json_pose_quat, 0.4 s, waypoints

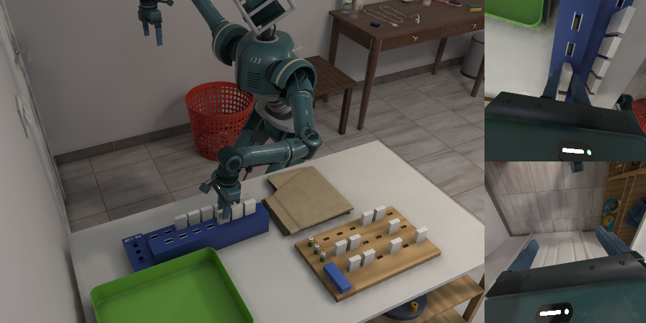R 381 -293 417, 0 0 -100, 0 100 0, 110. L 537 470 130, 11 -2 -99, -14 -99 0, 25. Base. Camera 1084 1366 1141, -45 -65 -61, -82 57 0
{"right": {"position": [0.381, -0.293, 0.417], "rotation": [0.000, 0.000, 1.000, 0.000], "gripper": 0.110}, "left": {"position": [0.537, 0.470, 0.130], "rotation": [0.005, 0.996, -0.069, 0.058], "gripper": 0.025}, "base": [0.000, 0.000, 0.000]}

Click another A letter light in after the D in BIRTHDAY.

{"left": {"position": [0.513, 0.487, 0.205], "rotation": [0.002, 0.996, -0.069, 0.055]}}
